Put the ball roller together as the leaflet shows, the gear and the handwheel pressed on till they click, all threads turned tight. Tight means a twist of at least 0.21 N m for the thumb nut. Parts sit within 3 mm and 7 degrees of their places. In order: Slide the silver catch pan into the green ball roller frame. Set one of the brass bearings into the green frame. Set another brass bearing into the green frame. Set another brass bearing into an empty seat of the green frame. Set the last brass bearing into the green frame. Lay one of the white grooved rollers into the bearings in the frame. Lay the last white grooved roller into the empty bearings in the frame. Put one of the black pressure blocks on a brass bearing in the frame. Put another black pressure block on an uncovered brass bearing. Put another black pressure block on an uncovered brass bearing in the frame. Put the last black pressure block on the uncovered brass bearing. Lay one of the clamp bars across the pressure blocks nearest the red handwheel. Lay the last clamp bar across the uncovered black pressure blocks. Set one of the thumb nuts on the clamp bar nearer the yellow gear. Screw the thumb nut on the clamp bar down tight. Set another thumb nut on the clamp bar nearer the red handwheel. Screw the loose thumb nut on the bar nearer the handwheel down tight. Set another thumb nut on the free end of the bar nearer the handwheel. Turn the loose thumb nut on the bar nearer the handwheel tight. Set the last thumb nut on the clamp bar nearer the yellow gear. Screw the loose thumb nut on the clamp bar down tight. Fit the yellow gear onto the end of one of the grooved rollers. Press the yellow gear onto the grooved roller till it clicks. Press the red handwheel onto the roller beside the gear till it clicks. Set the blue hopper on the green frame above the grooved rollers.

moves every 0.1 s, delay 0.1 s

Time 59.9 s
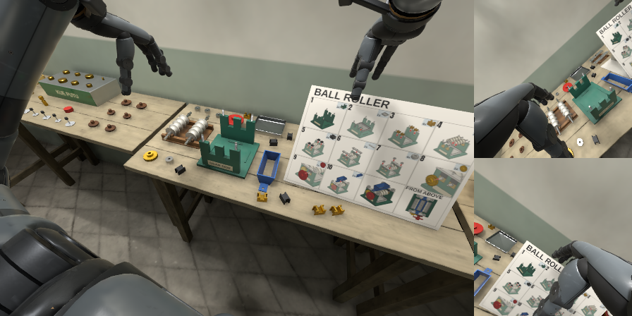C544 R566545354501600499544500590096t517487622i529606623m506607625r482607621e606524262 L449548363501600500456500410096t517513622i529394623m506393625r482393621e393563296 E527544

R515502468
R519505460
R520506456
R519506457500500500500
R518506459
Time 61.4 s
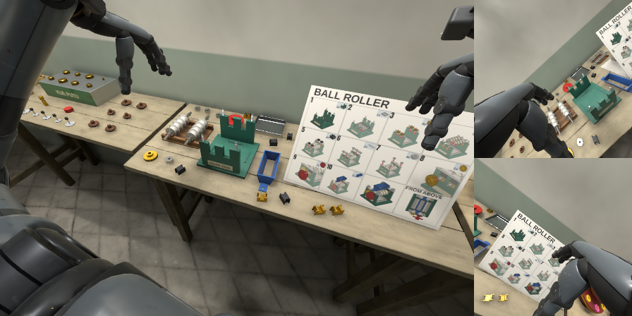C544 R581549323500600500543500590096t517487622i529606623m506607625r482607621e623529233 L449547363501600499456500410096t517513622i529394623m506393625r482393621e393563296 E527545

R500478499e500480500 L500478499e500479501
R500475499e500480501 L500474499e500476501
R500477500e500479501 L500477500e500478501
R500479500e500479500 L500479500e500480500
R500480500e500480499 L500481500e500480500
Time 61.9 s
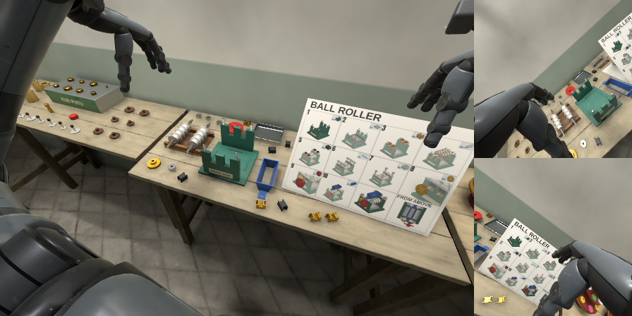C544 R581547323500600500543500590096t517487622i529606623m506607625r482607621e623528233 L449546363501600500456500410096t517513622i529394623m506393625r482393621e393562296 E527544

R500481500e500481500 L500481500e500481500
R500481500e500481500 L500481500e500481500
R500481500e500481500 L500481500e500481500
R500482500e500482499 L500482500e500482500
R500484500e501484499 L500484500e500484500
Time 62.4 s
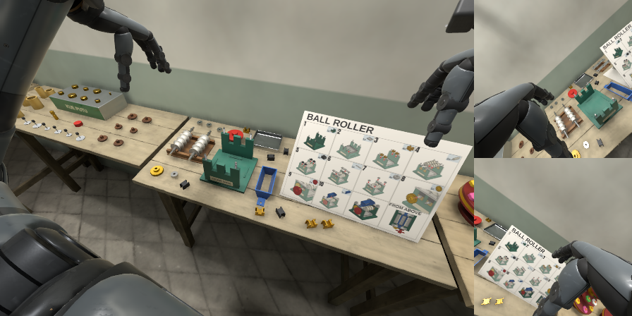C544 R581547323500600500544500590096t517487622i529606623m506607625r482607621e623527233 L449545363501600500456500410096t517513622i529394623m506393625r482393621e393561296 E527544

R500487500e501484499 L500487500e500487499
Re501489498 Le500493498
hold
L500500500
R500499500
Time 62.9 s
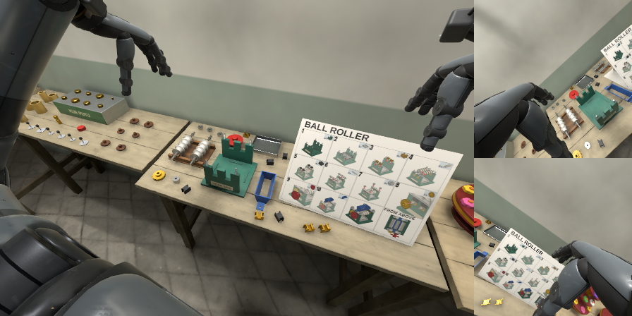C544 R581549323500600500544500590096t517487622i529606623m506607625r482607621e623528233 L449547363501600500456500410096t517513622i529394623m506393625r482393621e393563296 E527544

hold
hold
B506500502
B518500506
B532500510
B544501514
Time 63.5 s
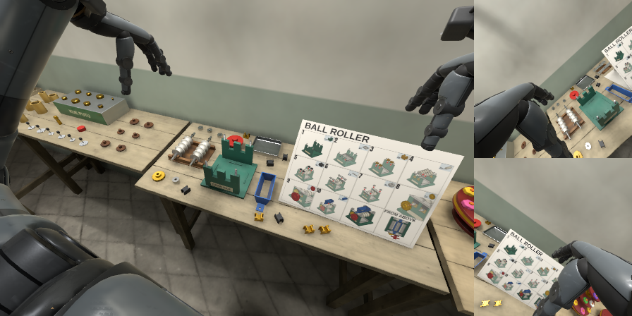C543 R581548323501600501544499590096t517487622i529606623m506607625r482607621e624528234 L449547363501600500456501410096t517513622i529394623m506393625r482393621e393563298 E527545

B553501517
B559501518
B561501517
B560501518
B555501517
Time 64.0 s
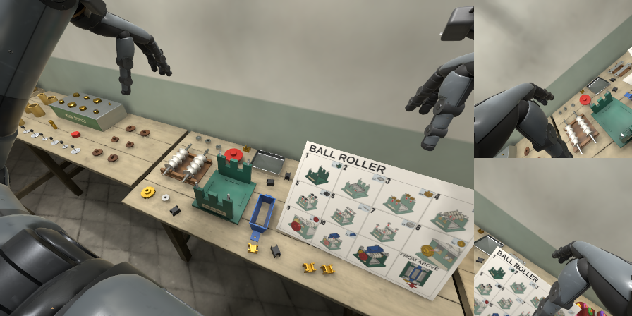C544 R581549323500600500544500590096t517487622i529606623m506607625r482607621e624527236 L449547363501600500456500410096t517513622i529394623m506393625r482393621e393562298 E527544

B548501515
B537501511
B525500507
B511500502
hold
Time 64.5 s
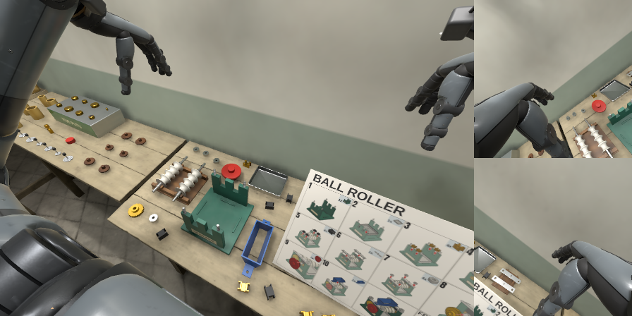C544 R581549323500600499543501590096t517487622i529606623m506607625r482607621e623527231 L448548363501600499456499410096t517513622i529394623m506393625r482393621e392562295 E527544

hold
hold
hold
hold
hold
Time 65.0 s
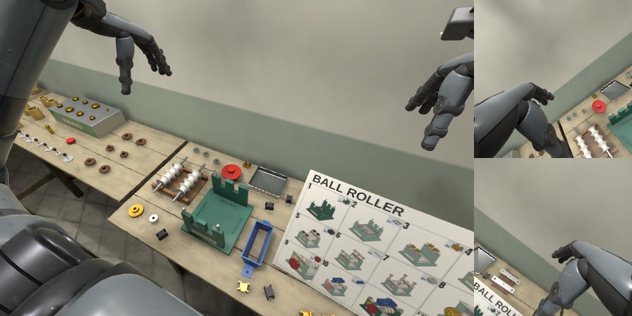C544 R581549323500600500544500590096t517487622i529606623m506607625r482607621e623527233 L449547363501600500456500410096t517513622i529394623m506393625r482393621e393562296 E527544

hold
hold
hold
hold
hold
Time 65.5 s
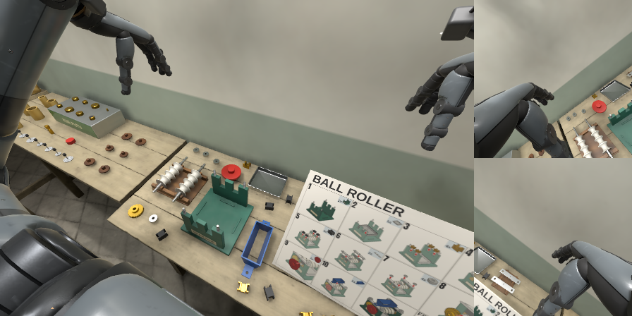C544 R581549323500600500544500590096t517487622i529606623m506607625r482607621e623527233 L449547363501600500456500410096t517513622i529394623m506393625r482393621e393562296 E527544

Lr501516502
Lr504543493
Lr505562466
Lr503549449
Lr501524458
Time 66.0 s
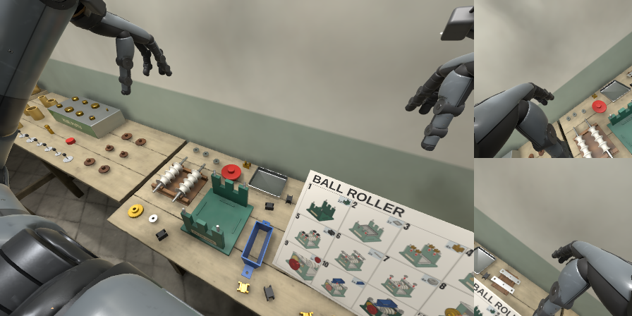C544 R581549323500600500544500590096t517487622i529606623m506607625r482607621e623527233 L449547363501600500456500410096t517513622i529394623m506393625r487449603e393562296 E527544

hold
Lr500501493
Lr500500495
L501495500r500499496
L502490500t500499500i500501500m500501500
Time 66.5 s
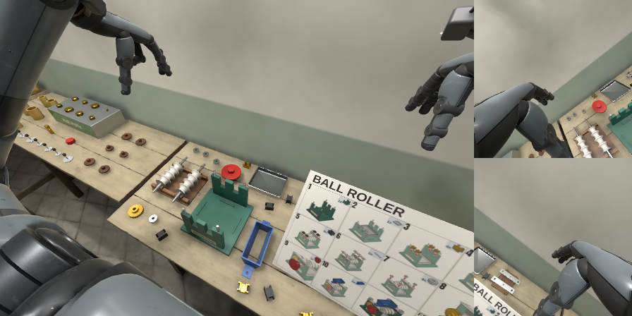C544 R581549323500600500544500590096t517487622i529606623m506607625r482607621e623527233 L449547363501600500456500410096t517513622i529394623m506393625r487460568e393562296 E527544

L506496501500503500500t500496501m500502500r500499499
L512508502500507500500t500498501m500501500
L518520504500511500500t500497501i500502501m500503500
L522529505500514500500t500497501i500505501m500502500
L523533505500515500500t500496501m500505500
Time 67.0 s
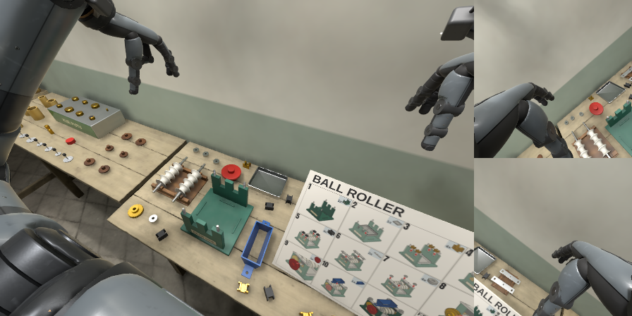C544 R581549323500600500544500590096t517487622i529606623m506607625r482607621e623527233 L455551364501600499445500416096t517510623i529396624m506395625r487459567e393563297 E527544

L524533505500516500500t500493502i500505501m500502500r500500499
L524533505500516500500t499500500i500501500r500501500
L524533505500516500500t500498500i500504500m500505500
L524533505500516500500i500504500
L524533505500516499500t500496500i500504500m500505500
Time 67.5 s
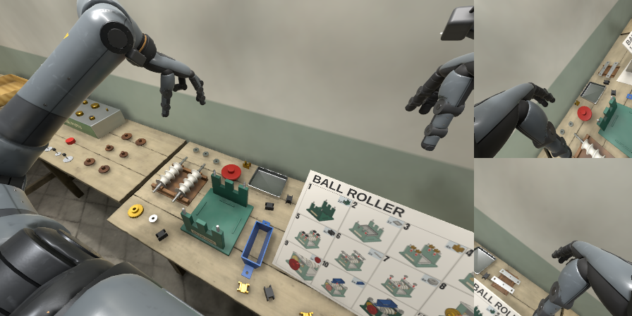C544 R581549323501600500544500590096t517487622i529606623m506607625r482607621e623527233 L469571367500600499421499439085t517505624i528404625m506402624r487460567e396567299 E527544

L524533505500516499500t500496500i500504500m500505500
L524533504500516500500t500496500i500504500m500505500
L524533504501517500500t500497500i500504500m500505500
L524533505501517499500t500496500i500504500m500505500
L524533505500516499500i500504500m500505500
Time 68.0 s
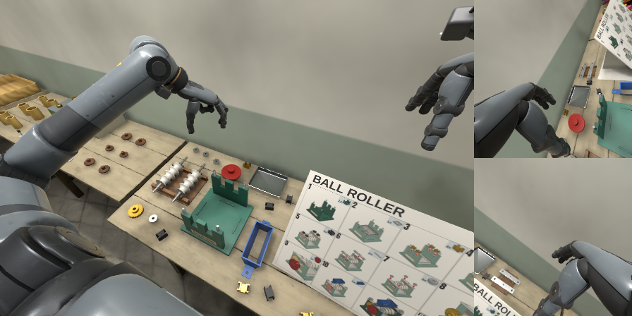C544 R581549323501600500544500590096t517487622i529606623m506607625r482607621e623527233 L481588370500600499407500464075t517500624i528409625m506408624r487460567e401572305 E527544

L524533505500516500500t500496500i500504500m500505500
L524533505500516500500t500492500i500504500m500505500
L524533505500515500500t500496500i500504500m500505500
L524532505501515500500t500492500i500504500m500505500
L524532505501516500500t500496500i500504500m500505500
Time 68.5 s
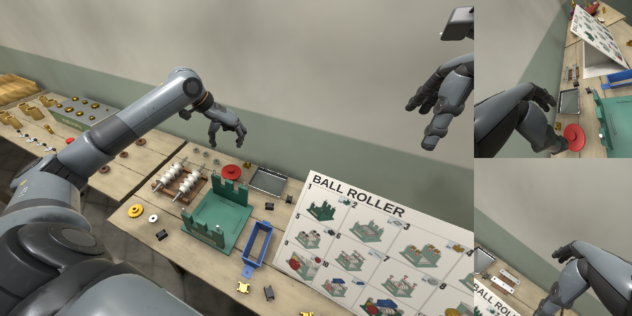C544 R581549323501600500544500590096t517487622i529606623m506607625r482607621e623527233 L495607373500600499400500494060t517492624i527415625m506416625r487460567e413580313 E527544

L524533505500516500500t500492500i500505500m500505500
L524533505500516499500t500496500i500505500m500505500
L524533505500516499500i500505500m500505500
L524532505501516500500t500497500i500505500m500505500
L523531505501516500500t500496500i499505500m500505500
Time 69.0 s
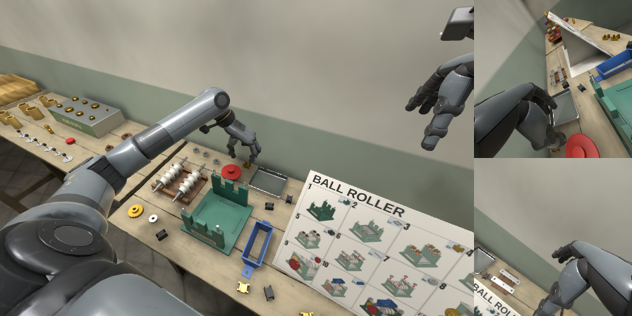C544 R581549323501600500544500590096t517487622i529606623m506607625r482607621e623527233 L508625376500600499403500525046t517485624i526422625m506423625r487460567e429587320 E527544

L521531504500515500500i500505500m500504500
L514526503500510500500t500496500
L507520501501505500500t500492498i500504499m500504499r500499499
L502512500501502500500t501485497i499508498m500507498r500500497
Lt500499500i500501500m500499500r500499500
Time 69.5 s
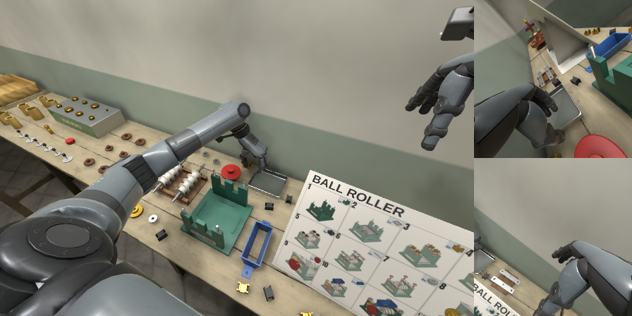C544 R581549323500600500544500590096t517487622i529606623m506607625r482607621e623527232 L516639377500600500410500543032t517478623i526429624m506430624r487460566e441589323 E527544

L500500500i500498501m500497501r500500501
L500500500
hold
hold
hold
L499505500500501500500
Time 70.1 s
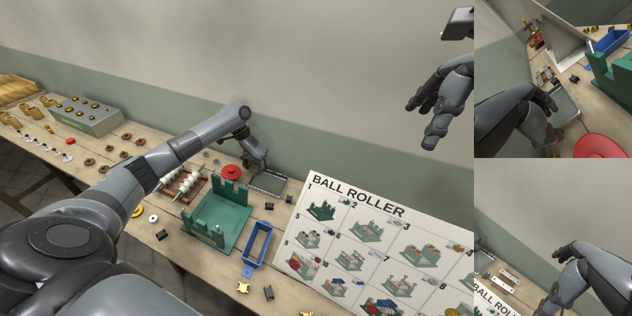C544 R581549323500600500544500590096t517487622i529606623m506607625r482607621e623527233 L516640378500600500410500543033t517478624i526429625m506428625r487460567e441589323 E527544

L499512500t500496500i500503500m500503500
L499517500500501500500t500495499i500503499m500502499
L499518501t500488498i499506499m500505499r500500498
L500515500t500497500i500503500m500504500r500500501
L500510500t500493498i500504499m500503499r500500499
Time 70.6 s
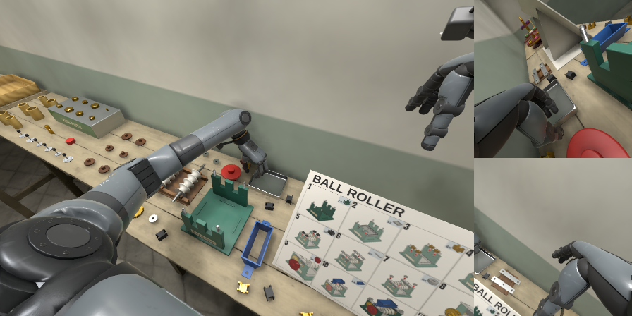C544 R581549323500600500544500590096t517487622i529606623m506607625r482607621e623527232 L516648378500600500410500544020t517470623i525434624m506433624r487460566e443591322 E527544

L500504500t500503501i500500501m500500501r500500501
Lt500496499i500503499m500502499
Lt501489497i500506498m500506498r500500497
Lt500499501i500504500m500504500r500500501
Lt500501501i500501501r500500501
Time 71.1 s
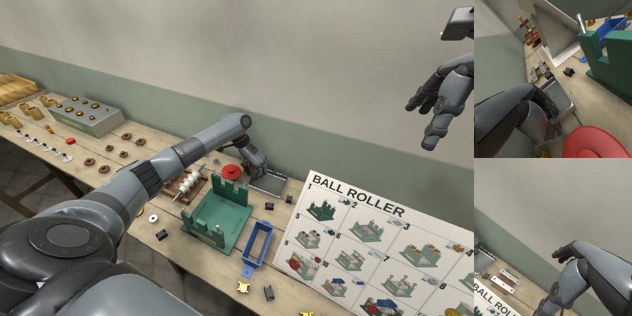C544 R581549323500600500544500590096t517487622i529606623m506607625r482607621e623527233 L516649378500600500410500544008t518463621i525439623m506438623r487460565e443591322 E527544

Lt499503503i500500502m500501502
Lt499499501i500503501m500503501
Lt500497500i500505500m500504500
Lt500494500i499506500m500505500
Li499507500m500505500
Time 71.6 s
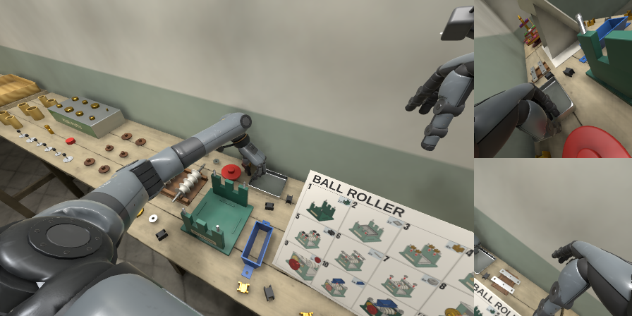C544 R581549323500600500544500590096t517487622i529606623m506607625r482607621e623527233 L516649378500600500410500544006t517464624i524442625m506441624r487460567e443591322 E527544

Lt500496500i500501499m500505500
Lt500495500i500499499m500505500
Lt501494498i500506498m500502499
Lt502482493i499512497m500507496r500500498
Lt504472486i499518494m500513492r500500497
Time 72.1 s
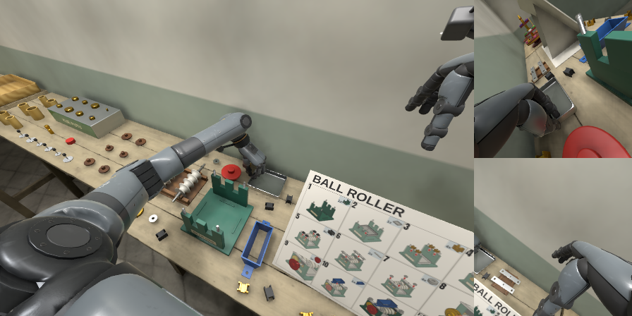C544 R581549323500600500544500590096t517487622i529606623m506607625r482607621e623527233 L516649378500600500410500544000t517461624i524446625m506445625r487460566e443591322 E527544

Lt504469484i498518493m500514492
Lt505469484i498518492m500514492r500500497
Lr500500497
hold
Lr500500497
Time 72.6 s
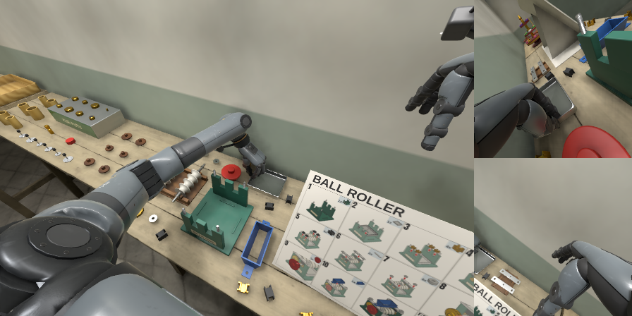C544 R581549323500600500544500590096t517487622i529606623m506607625r482607621e623527233 L516649378500600500410500544000t516460623i524447625m506446624r487460562e443591322 E527544

hold
L500499500
L499490499i499518492r500499497
L496480497500500499500
L489471491499500498500
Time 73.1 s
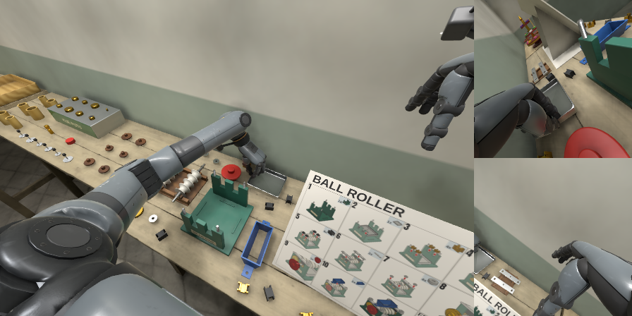C544 R581549323500600500544500590096t517487622i529606623m506607625r482607621e623527232 L514643377501600500410501544000t516459623i524446625m506446624r487459557e441591322 E527544

L482464485498500497500
L477460482498500496500t505470485i498519491r500499499e465491493
L475459480498500496500
L475459479497501496500
L474459478497501496500
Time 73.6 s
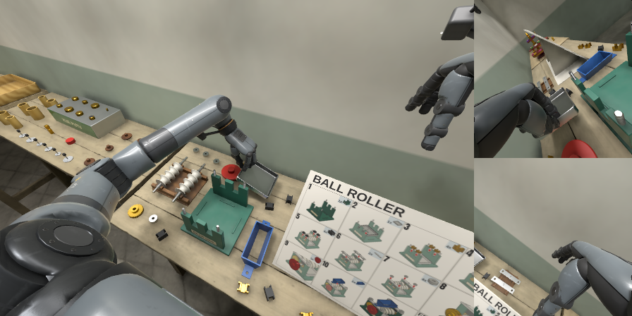C544 R581549323500600500544500590096t517487622i529606623m506607625r482607621e623527233 L502621366508600497411508545000t516459623i524445626m506445625r486458556e423586317 E527544

L473462478497500496500
L470464476497500496500
L468467473497500496500t505471486i498522490r500499500
L466472472497500496500t505475487i499518492m500510494
L468481474497501496500
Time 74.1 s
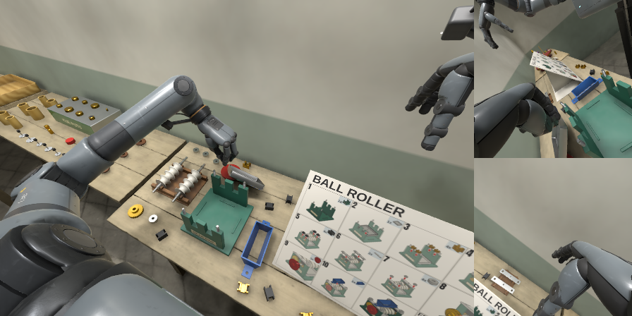C544 R581549323500600500543500590096t517487622i529606623m506607625r482607621e623527233 L487605354515599494411516544000t516454621i524447625m506449622r486457556e405580306 E527544

L471489476497501497500
L475499480497500497500
L478509483
L482522486498501498500e489507477
L485534488497501497500t504481491i499514494m500508496r500499498e493510479
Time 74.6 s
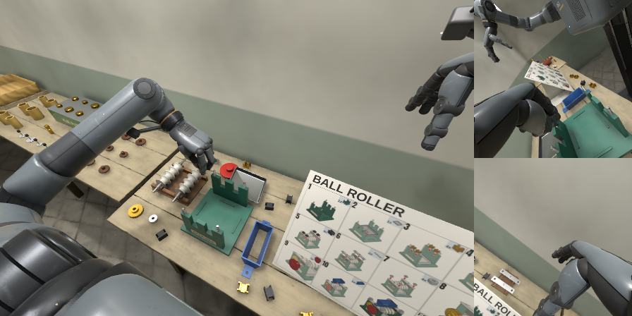C544 R581549323500600500544500590096t517487622i529606623m506607625r482607621e623527233 L475606343520598491413522544000t516454621i524447625m506449622r486457556e395581291 E527544

L489543492497500496500t502489495i499510496m500503499
L492548495498500496500t501497498i500505498m500500501r500499498
L495549497498500497500t500503500i500502499m500497501
L498545499498500497500m500497501r500501502
L499534500t500501500i500501500r500502504
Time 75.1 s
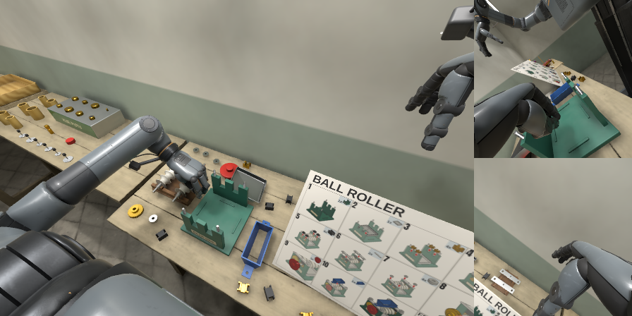C544 R581549323500600500544500590096t517487622i529606623m506607625r482607621e623527233 L471633340527595486415531542000t516458622i524447625m506446624r486457556e397590284 E527544

L500522500500500499500r500502505
L500510500
L500503500m500501500r500500502
Li500502500
Lr500500501
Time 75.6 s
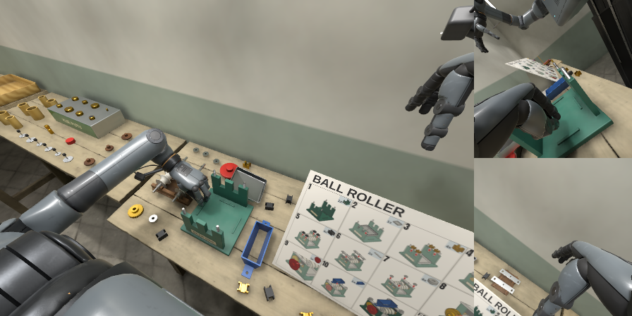C544 R581549323500600500544500590096t517487622i529606623m506607625r482607621e623527233 L471637340528595486415531542000t516458622i524447625m506446624r487458560e398593283 E527544

Li500502499
Li500502499
Lt501498500
hold
Li500502499
L500503500500500499500
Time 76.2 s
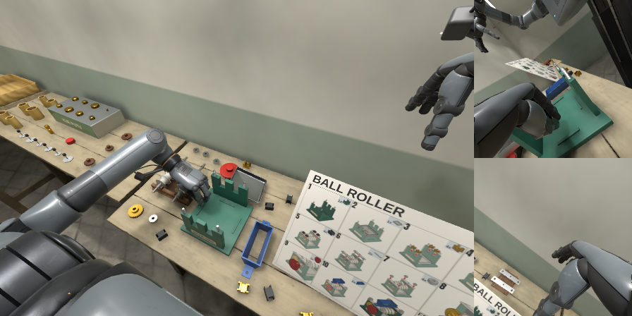C544 R581549323500600500544500590096t517487622i529606623m506607625r482607621e623527233 L471637340528595486415531542000t516458623i524448625m506446624r487458561e398593283 E527544

L500505500
L500506500499499498500
L500505501
L499505501500499498500
L499505501
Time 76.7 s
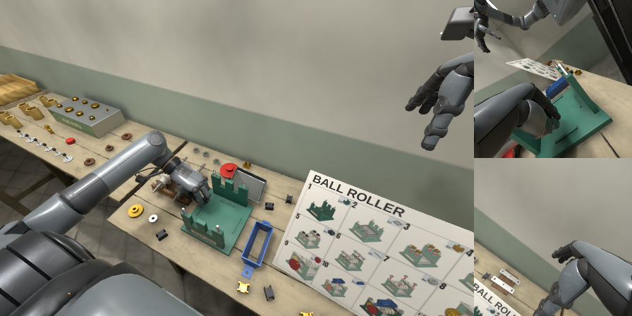C544 R581549323500600500544500590096t517487622i529606623m506607625r482607621e623527233 L471640340531594486415534541000t516458623i524448625m506446624r487458561e399594282 E527544

L500506501500500498500
L500506501500500498500
L500506501500499498500
L500505501500499498500
L500505500
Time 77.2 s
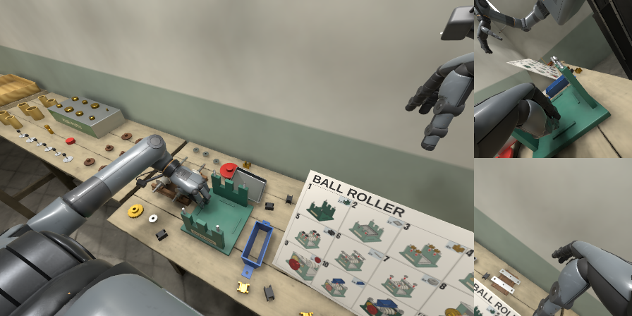C544 R581549323500600500544500590096t517487622i529606623m506607625r482607621e623527233 L471643341535593486416537540000t516458623i524448625m506446624r487458561e400596282 E527544

L500505500500500499500
hold
L500503500
L500504500
L500504500
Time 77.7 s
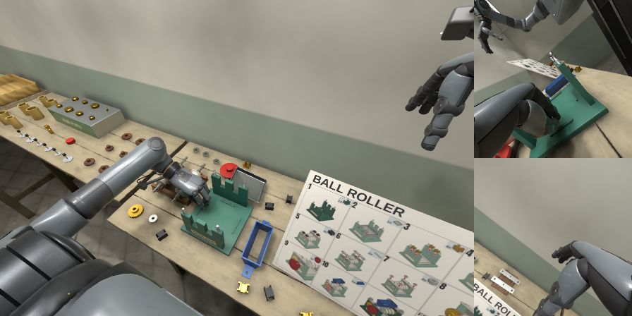C544 R581549323500600500544500590096t517487622i529606623m506607625r482607621e623527233 L471646341535593486417538540000t516458623i524448625m506446624r487458561e401597281 E527544

L500504500
L500503500
Lt502487495i499509497m500506497r500500501
Lt504476489i499515494m500512494r500500499
L500502500t505473485i499517492m500514492r500500498
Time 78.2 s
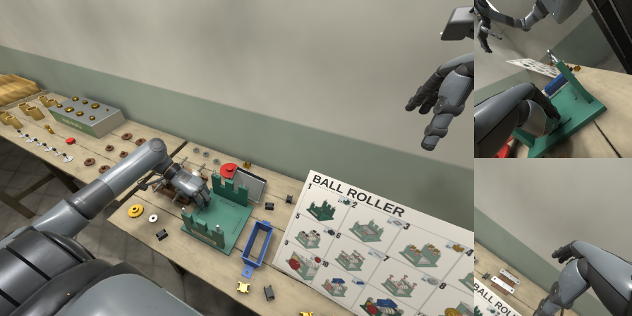C544 R581549323500600500544500590096t517487622i529606623m506607625r482607621e623527233 L471647341535593486417538540000t515455622i524448625m506448624r487458561e401598282 E527544

Lt504481491i499512495m500509495
L500493500t502490495i499508497m500504497r500499497
L500483500t501498498i500504498m500501499e494492501
L502472502501499502500t501499499i500502499m500500499r500500499
L506462505502498505500t501502500i500499500m500499501r500502504
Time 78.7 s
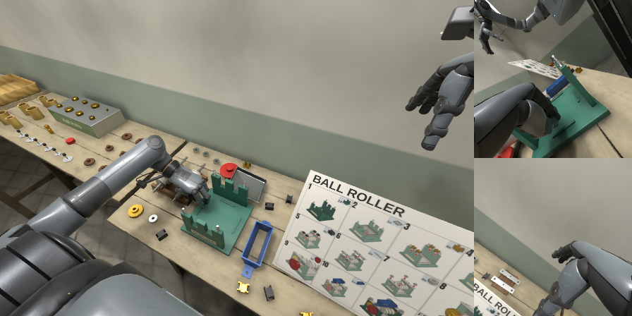C544 R581549323500600500544500590096t517487622i529606623m506607625r482607621e623527233 L471638342533593488415535540000t515456621i524448625m506447623r487458557e399595282 E527544

L511456509502498507500t500510501i501491501m500492502r500502508
L515456513502498507500i501492501m500494502r500501508
L517457517502498507500t500511501i501491500m500492501r500500506
L519459519503498506500t500505501i500497500m500498500
L521463521503498506500t501506501i500495500m500495500r500500501
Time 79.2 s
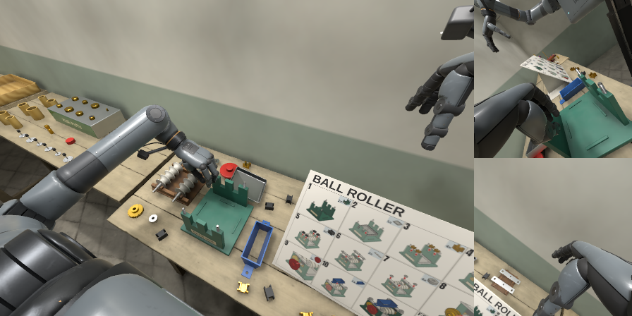C544 R581549323501600500544500590096t517487622i529606623m506607625r482607621e623527233 L479617349522597492411523538013t515468622i525438625m506439625r487460567e399586293 E527544

L522469522502497506500t501502501i500499500m500498500e513483531
L522479522502498505500t501504501i500496500m500495500
L521489522502498504500t501500500i500500499m500499499
L519500520502498504500t500503500i500497499m500497499
L516509516502499504500t500499500i500500499m500500499
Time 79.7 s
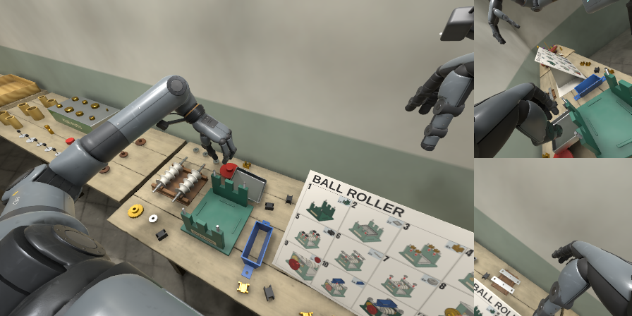C544 R581549323501600500544500590096t517487622i529606623m506607625r482607621e623527233 L490608362512599496407513535019t517471623i525436625m506435624r487460567e408581309 E527544

L513521513502499504500t500504500i500496500m500496500
L511532511502498505500t500501500i500499500m500499500
L508539507502498505500t500505500i500495500m500495500
L505541504503498505500t500501500i500499500m500499500
L502536502502499505500t500503500i500497500m500497500
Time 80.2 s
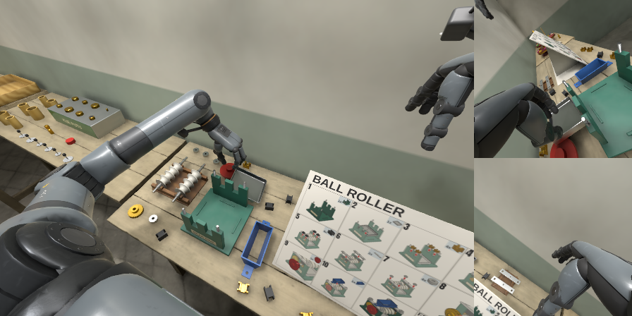C544 R581549323500600500544500590096t517487622i529606623m506607625r482607621e623527232 L495627367502600499406502533027t516475623i526431624m506431624r487460567e415585312 E527544

L501525500501499503500i500498500
L500513500
L500505499
hold
hold
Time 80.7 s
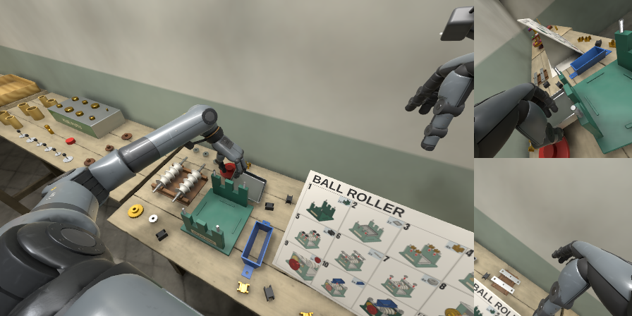C544 R581549323500600500544500590096t517487622i529606623m506607625r482607621e623527233 L495633367500600500405500532031t516476623i526429624m506430624r487460567e416588311 E527544

hold
L501505502500501500500
L503511503500502500500t500498500i500502500m500502500
L503516503t501496500i500501500m500501500
L501517501t501489498i500505499m500505499r500500498
L500513500t500497500i500504500m500503500r500501500
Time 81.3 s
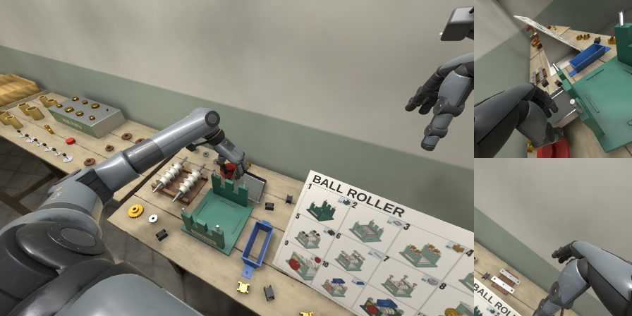C544 R581549323500600500544500590096t517487622i529606623m506607625r482607621e623527232 L496639368500600500406500534025t517472623i526431624m506431624r487460566e418590312 E527544

L500508500t501492498i500505499m500504499r500500499
L499504500t500503501i500499501m500500501r500500501
Lt500498500i500501500m500502500
L500500500t501490497i500506499m500506498r500500498
Lt500499500i500501500m500501500r500500501
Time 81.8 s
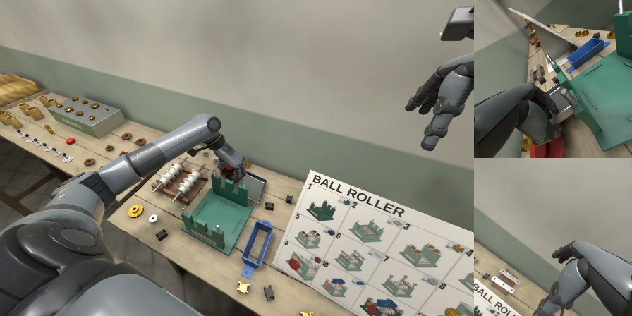C544 R581549323500600500544500590096t517487622i529606623m506607625r482607621e623527233 L496641368500600500406500534018t517469623i525434624m506435624r487460567e419591311 E527544

Lt501490498i500506499m500505499r500500498
Lt499503503i500501501m500501502r500500501
Lt499502502i500503501m500503501
Lt499502502i500502501m500503501
Lt500497500i500505500m500505500r500500501
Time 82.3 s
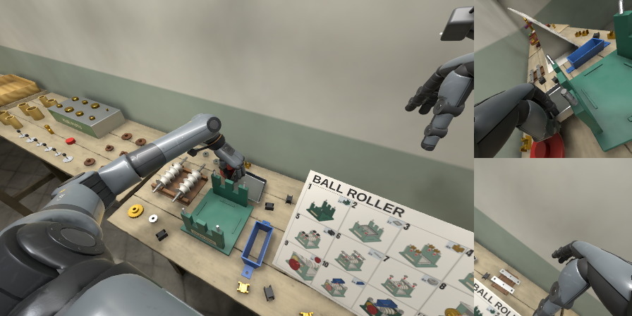C544 R581549323500600500544500590096t517487622i529606623m506607625r482607621e623527233 L496641368500600500406500534009t517465623i525439625m506440625r487460566e419591311 E527544

Lt500495500i499506500m500505500
Lt500495500i499506500m500505500
Lt500496500i499506500m500505500
Lt501490496i500505497m500505497r500500499
Lt503476489i499511494m500510494r500500497
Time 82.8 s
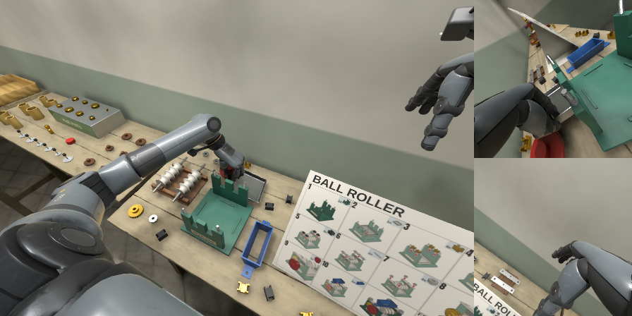C544 R581549323500600500544500590096t517487622i529606623m506607625r482607621e623527233 L496641368500600500406500534000t517462624i524446626m506446625r487460567e419591311 E527544

Lt505465481i499516491m500514490
Lt505467482m500515491r500500497
Lt505469483i499518492m500516491r500500497
Lr500500497
Lr500500497
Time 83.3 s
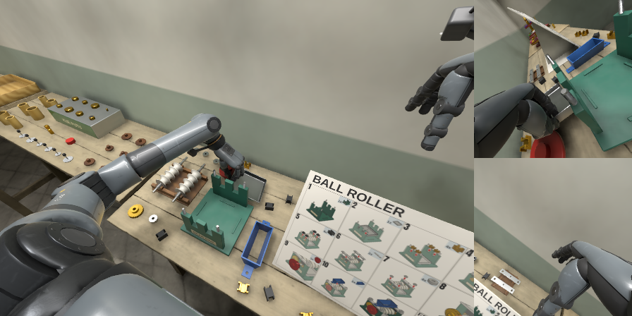C544 R581549323500600500544500590096t517487622i529606623m506607625r482607621e623527233 L496641368500600500406500534000t516458622i524445624m506446624r487460562e419591311 E527544

hold
Lr500500497
L500497500
L500495500
L500491501r500499499
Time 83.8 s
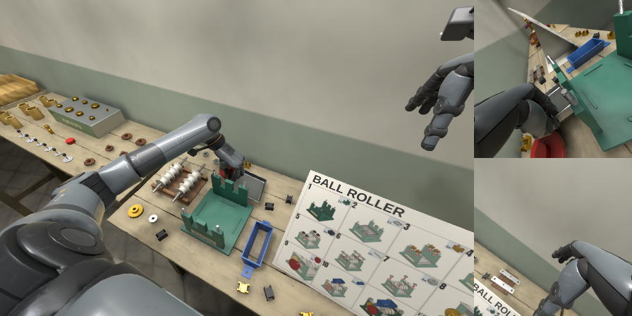C544 R581549323500600500544500590096t517487622i529606623m506607625r482607621e623527233 L496641368500600500406500534000t516458622i524445625m506446624r487460558e419590311 E527544

L501487501
L501484502
L501483502i498519491r500499499
L501486501
L501490501
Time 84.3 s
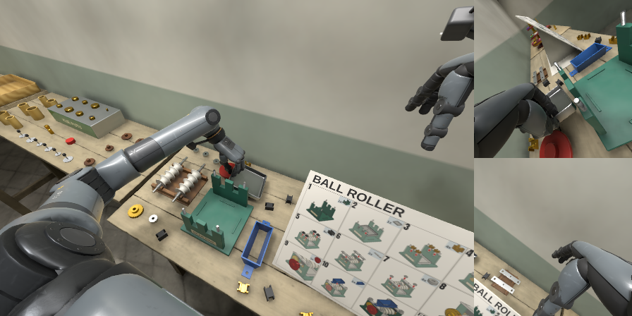C544 R581549323500600500544500590096t517487622i529606623m506607625r482607621e623527233 L496633369500600500406500534000t517458622i524445625m506446624r487458557e418588313 E527544

L501494501
L500497500
L500499500500500499500
hold
hold
